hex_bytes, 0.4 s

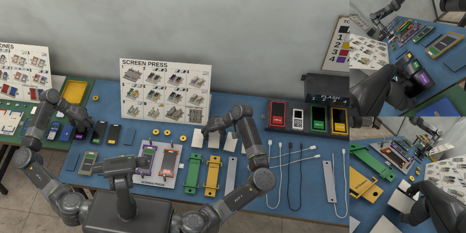R 86 1593 989, -3 100 0, -99 -3 13, 47, tips 16 15 125, 24 77 125, 6 77 125, -10 41 63, -21 39 57. L -531 1598 1074, 2 100 -1, -98 2 18, 52, tips 15 -12 124, 23 -79 125, 6 -79 126, -10 -41 63, -22 -39 57. Base. Camera 1635, -5 82 57, 100 6 0

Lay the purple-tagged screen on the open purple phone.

800800800800800800A9080080080080080080080080080080080080080080080083F7416478008008009D1800800800800800800800800800800800800800800800800800800
